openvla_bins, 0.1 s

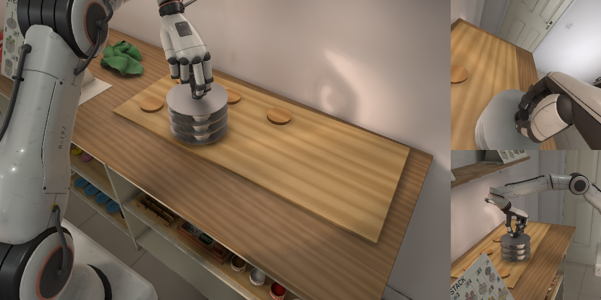R -82 -180 889, 0 71 70, 45 63 -63, 23, tips 22 44 177, 34 88 178, 9 88 178, -14 61 79, -31 60 72. Base. Camera 1514, 1 -71 -70

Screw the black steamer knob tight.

128 128 128 128 123 121 39 128 122 130 128 130 129 128 130 129 128 128 128 128 128 128 128 128 128
